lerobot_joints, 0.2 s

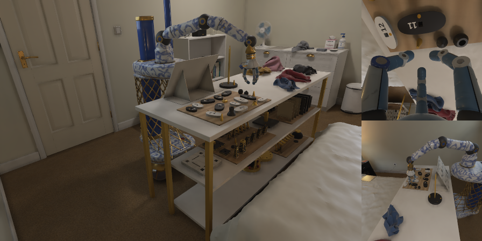R joints -24 67 -5 52 6 54 -121, 672 242 869, 12 6 -99, -76 65 -6, 32, tips 0 -24 147, 21 12 146, -21 12 146. Torso joints 583. Base. Camera 1458 -1053 1249, -70 59 -40, 66 75 -5
{"j1.pos": -23.5, "j2.pos": 66.9, "j3.pos": -4.9, "j4.pos": 52.1, "j5.pos": 6.1, "j6.pos": 53.6, "j7.pos": -121.3, "grip.pos": 23, "thumb_x.pos": 0.0, "thumb_y.pos": -24.3, "thumb_z.pos": 146.7, "index_x.pos": 21.0, "index_y.pos": 12.1, "index_z.pos": 146.4, "middle_x.pos": -20.8, "middle_y.pos": 11.8, "middle_z.pos": 146.4, "t1.pos": 583.2, "forward.pos": 0.0, "left.pos": 0.0, "turn_left.pos": 0.0}

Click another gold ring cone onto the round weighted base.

{"j1.pos": -22.7, "j2.pos": 71.9, "j3.pos": -5.0, "j4.pos": 46.2, "j5.pos": 5.7, "j6.pos": 53.4, "j7.pos": -121.1, "grip.pos": 23, "thumb_x.pos": 0.0, "thumb_y.pos": -24.3, "thumb_z.pos": 146.7, "index_x.pos": 20.4, "index_y.pos": 12.3, "index_z.pos": 146.3, "middle_x.pos": -20.9, "middle_y.pos": 11.9, "middle_z.pos": 146.3, "t1.pos": 583.3, "forward.pos": 0.0, "left.pos": 0.0, "turn_left.pos": 0.0}
